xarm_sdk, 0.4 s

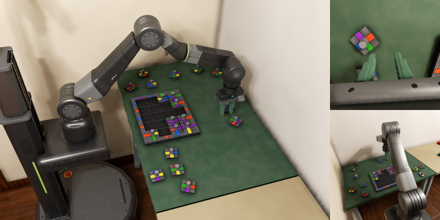R 699 -139 73, -1 0 -100, -99 -12 1, 34. Base. Camera 143 -1078 1079, 20 70 -69, 96 -28 0
arm.set_servo_cartesian([698.9, -138.9, 73.1, 179.6, -0.1, -83.3])
arm.set_gripper_position(264)
base.move(0.0, 0.0, 0.0)

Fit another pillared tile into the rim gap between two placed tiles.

arm.set_servo_cartesian([746.5, -152.2, 57.2, 180.0, -0.2, -83.4])
base.move(-0.1, 0.0, 0.0)
